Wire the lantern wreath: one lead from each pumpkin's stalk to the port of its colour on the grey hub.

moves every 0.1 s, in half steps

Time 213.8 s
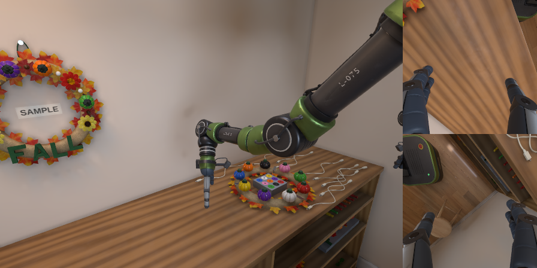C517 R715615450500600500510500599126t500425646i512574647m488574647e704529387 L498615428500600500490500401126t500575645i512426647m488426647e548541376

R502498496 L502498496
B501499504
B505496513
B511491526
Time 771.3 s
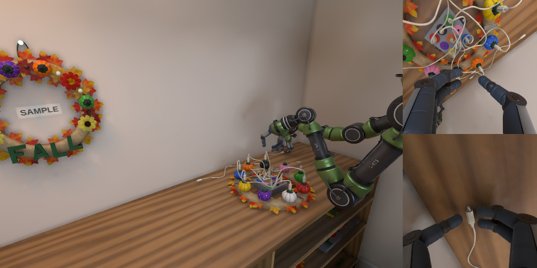C517 R645654609499600503534503406023t500479630i512519630m488519630e702592520 L579599500478590539407469520030t500524646i512477647m488477647e634624431

R503524497
hold
hold
hold
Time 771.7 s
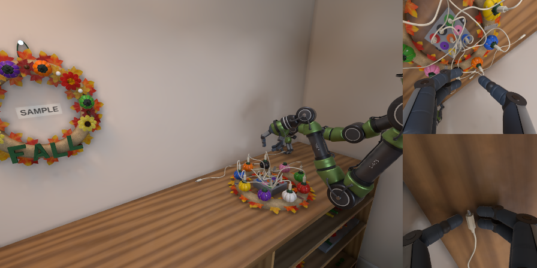C517 R645657609498600503534504406022t500480629i512519630m488519630e702592521 L579599500478590539407469520030t500524646i512477647m488477647e634624431

Ri500500501
Rm500500501
Rt500503501i500496501m500496501
R502508496t500504501
Ri500495500m500495500
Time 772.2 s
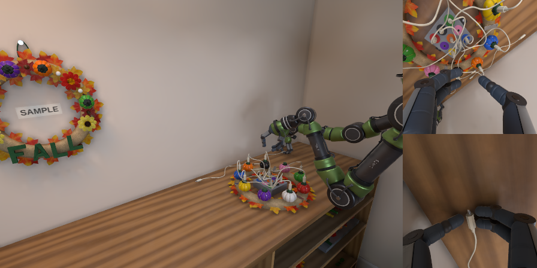C517 R644657609498600503534504406017t500483629i512516631m488516631e702592521 L579599500478590539407469520030t500524646i512477647m488477647e634624431

Rt500505500i500495500m500495500
R504510495t500505500i500495500m500495500
Ri500495500m500495500
Rt500499501i500495500m500501500
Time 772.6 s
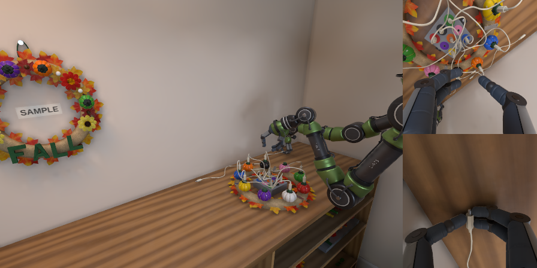C517 R644657609498600503534504406008t500486629i512511630m488512631e702592521 L579599500478590539407469520030t500524646i512477647m488477647e634624431

Rt500501500i500499500m500499500
Rt500505497i500498498m500496498
Rt500509495i500495497m500493497
R504508495t500510494i500494496m500492496
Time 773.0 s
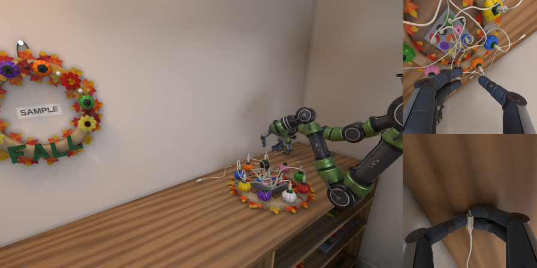C517 R644658609498600503534504406006t500488627i512510629m488511629e702592521 L579599500478590539407469520030t500524646i512477647m488477647e634624431

Rt500509495i500494497
Rt500508496
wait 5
R503502497 L503494499
R503488497e500480500 L503482499e500482500
R503468497e500464500 L503462499e500464500
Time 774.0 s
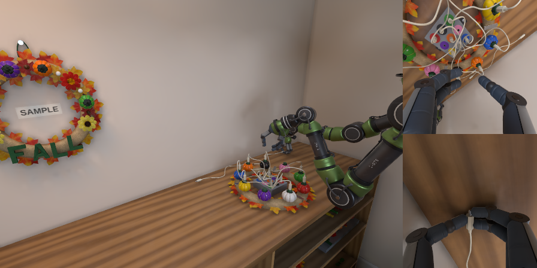C517 R645657609498600503534503406005t500488627i512510629m488511630e702591521 L579598500478590539407469520030t500524646i512477647m488477647e634623431

R503448497e500450500 L503444499e499448502
R503434497e500442500 L503436497e498442504
R502438496e499438502 L502440496e500442500
R502452496e496440505 L501454498e503450493
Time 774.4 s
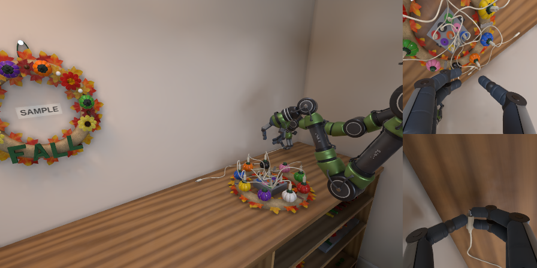C517 R645648609498600503534503406005t500488627i512510629m488511630e702584521 L579588500478589539407469520030t500524646i512477647m488477647e634615432

hold
hold
hold
hold
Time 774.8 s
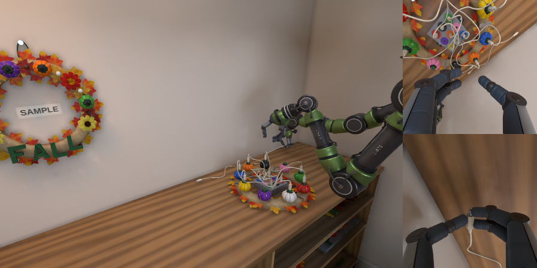C517 R645646609498600503534503406005t500488627i512510629m488511630e702579521 L579587500478590539407469520030t500524646i512477647m488477647e635611431

R503470497 L506500511502500494500
R504444495 L510504522505498489500
R503414493 L515508537506496481500
R503396493 L517512542506496476500
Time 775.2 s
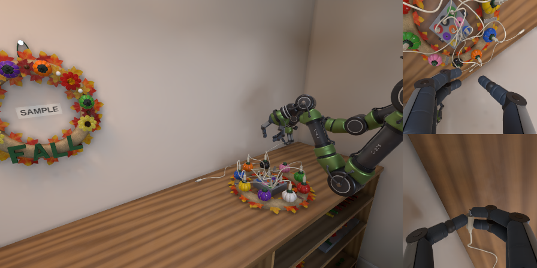C517 R645638608498600503534503406005t500488627i512510629m488511630e703581520 L580588504484590541405474519030t500524646i512477647m488477647e634610432

R502380490 L519514549507496473500
R501368492499500502500 L519514553508496471500
R501360492500502504500 L522516557509494469500
R501354492501504509500 L523516559509494469500
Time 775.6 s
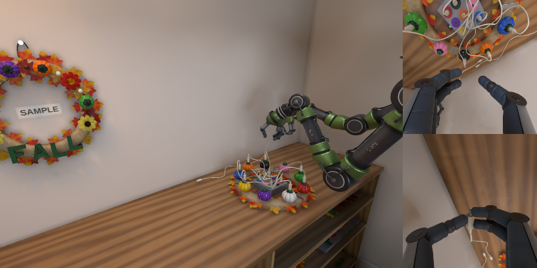C517 R645618607497600503534504406005t500488627i512510629m488511630e703580520 L583590513497590544402489515030t500524646i512477647m488477647e632608437

R502352490498506514500 L523516559509494469500
R502350490498508521500 L524516562509494467500
R504348491499510528500 L524518562509494467500
R505350489499510534500 L524518562509494467500
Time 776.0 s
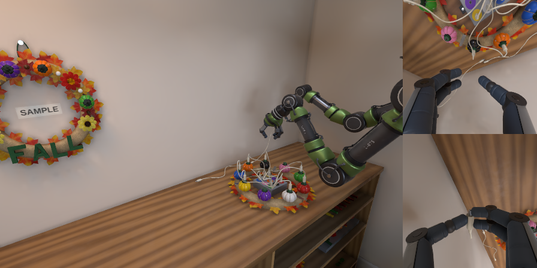C517 R645595606485599503529508404005t500488627i512510629m488511630e702578522 L587593523511587548401506512030t500524646i512477647m488477647e629606441

R508350486500508541500 L524518562509494467500
R511354483501504546500 L524518562509494467500
R515360480503500549500 L524518562509494467500
R518368477505496550500 L524518562509494467500
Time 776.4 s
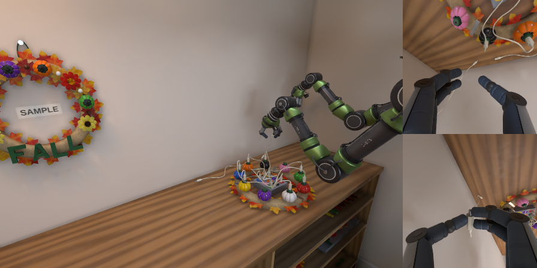C517 R645572604462592505524515404005t500488627i512510629m488511630e706576526 L591596533524581553403523510030t500524646i512477647m488477647e628603445

R525378471511490548500 L524518562509494467500
R529386467514484545500 L524518562510494465500
R536394461519480543500 L524518562509494467500
R544400456523474538500 L523518559509494467500
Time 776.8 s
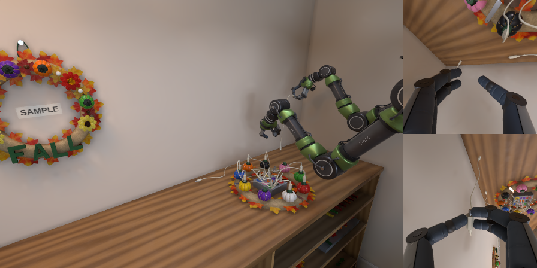C517 R649554599440580508526528408005t500488627i512510629m488511630e712578527 L595599543537573558409540508030t500524646i512477647m488477647e626601448

R555410447528470531500 L523518559509494467500
R565418436531468524500 L524518558509494467500
R579430425532468516500 L522516557509494469500
R590442414533470509500 L520514552507494473500
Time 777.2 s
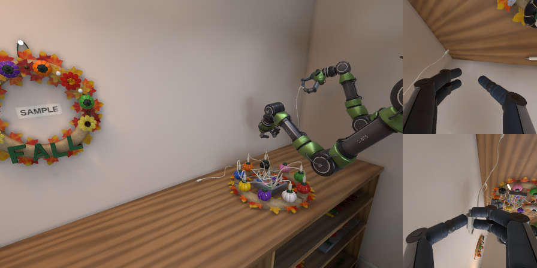C517 R658542592430571509534545417005t500488627i512510629m488511630e720583527 L598602552546564562416553508030t500524646i512477647m488477647e625599450

R599456409529474503500 L513512536506496481500
R602470406524478499500m500492495 L508506518
R600482410519484497500
R594490415512488496500
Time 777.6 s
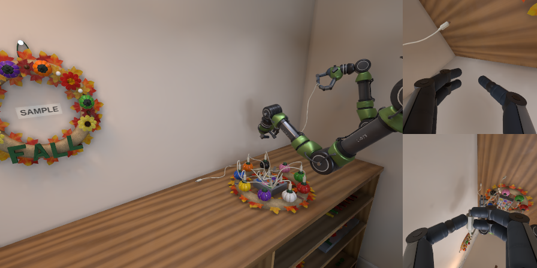C517 R675536576428568511543557431005t500488627i512510629m488511629e730587526 L600603557550558564420560508030t500524646i512477647m488477647e624598452

R585498425 L501498498
R572502437503496499500
R549502455
hold
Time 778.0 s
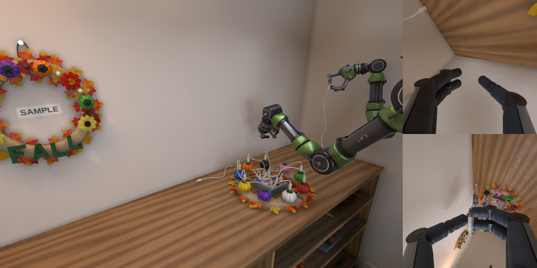C517 R686536567428568511545559433005t500488627i512510629m488511629e737591524 L600603557550558564420560508030t500524646i512477647m488477647e624598452

R511500489
hold
hold
hold
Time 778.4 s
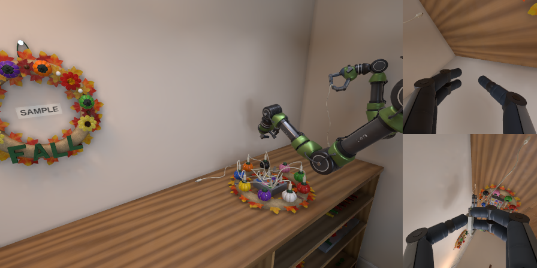C517 R686537567428568511545558433005t500488627i512510629m488511629e738591524 L600603557550558564420560508030t500524646i512477647m488477647e624598452

hold
hold
R500498496
R500496496 L500498496
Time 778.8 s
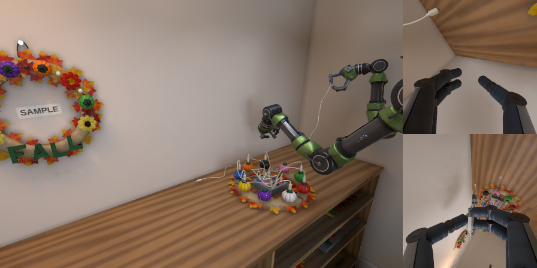C517 R686537567428568511545558433005t500488627i512510629m488511629e738591524 L600603557550558564420560508030t500524646i512477647m488477647e624598452

hold
hold
hold
hold
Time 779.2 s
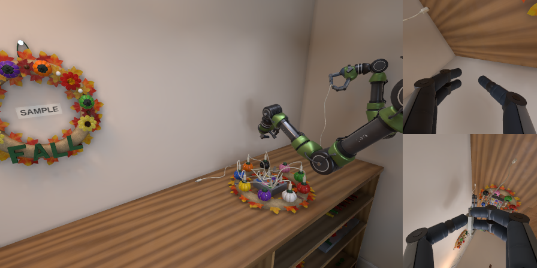C517 R686536567428568511545558433005t500488627i512510629m488511629e738591524 L600603557550558564420560508030t500524646i512477647m488477647e624598452

hold
hold
hold
hold
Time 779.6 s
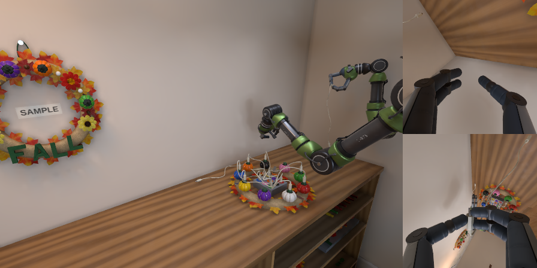C517 R686536567428568511545558433005t500488627i512510629m488511629e738591524 L600603557550558564420560508030t500524646i512477647m488477647e624598452

hold
hold
R483520495498500504500
R466542494495498507500
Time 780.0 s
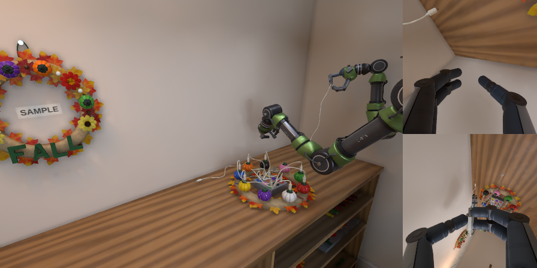C517 R685538567427568510545558432005t500488627i512510629m488511629e738591524 L600603557550558564420560508030t500524646i512477647m488477647e624598452

R448564494493498512500
R438576492489500515500
R432586491488500519500
R426592491485502520500
